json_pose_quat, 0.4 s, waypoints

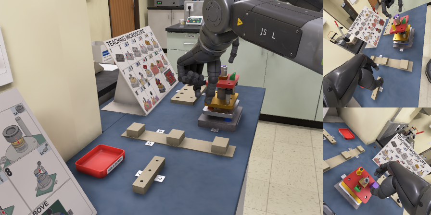R 439 -26 209, -2 5 -100, 96 27 0, 39, tips 15 20 125, 24 74 126, 7 74 125, -10 39 62, -21 39 56. L 418 301 202, 0 0 -100, -71 71 0, 17, tips 15 -24 124, 15 -69 126, 6 -43 74, -10 -40 66, -21 -39 60. Base. Camera 264 906 439, 36 -84 -40, -92 -38 -2
{"right": {"position": [0.439, -0.026, 0.209], "rotation": [0.020, -0.602, -0.798, -0.014], "gripper": 0.039, "thumb": [0.015, 0.020, 0.125], "index": [0.024, 0.074, 0.126], "middle": [0.007, 0.074, 0.125], "ring": [-0.010, 0.039, 0.062], "little": [-0.021, 0.039, 0.056]}, "left": {"position": [0.418, 0.301, 0.202], "rotation": [0.003, 0.383, -0.924, 0.001], "gripper": 0.017, "thumb": [0.015, -0.024, 0.124], "index": [0.015, -0.069, 0.126], "middle": [0.006, -0.043, 0.074], "ring": [-0.010, -0.040, 0.066], "little": [-0.021, -0.039, 0.060]}, "base": [0.000, 0.000, 0.000]}

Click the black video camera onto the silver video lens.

{"right": {"position": [0.505, -0.168, 0.169], "rotation": [0.010, -0.605, -0.796, -0.008], "gripper": 0.041, "thumb": [0.015, 0.019, 0.125], "index": [0.024, 0.073, 0.126], "middle": [0.007, 0.075, 0.125], "ring": [-0.010, 0.040, 0.066], "little": [-0.021, 0.039, 0.059]}, "left": {"position": [0.418, 0.300, 0.202], "middle": [0.006, -0.043, 0.073], "little": [-0.021, -0.040, 0.059]}}
